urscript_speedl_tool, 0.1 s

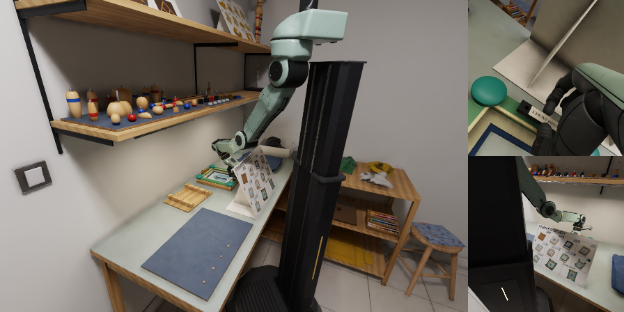R 34 695 1305, 3 100 2, 91 -2 -41, 6, tips 23 38 128, 26 72 131, 8 54 76, -13 52 68. Base. Camera 741, 1 38 93, 100 -3 0

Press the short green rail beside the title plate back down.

speedl(in_tool([-0.001, 0.005, -0.044, 0.00, 0.00, 0.00]), a=5)
rq_move(238)
set_thumb([0.001, -0.027, 0.000])
set_index([0.003, 0.013, -0.003])
set_middle([0.000, 0.000, 0.000])
set_ring([0.000, 0.000, 0.000])
set_base([0.000, 0.000, 0.00])
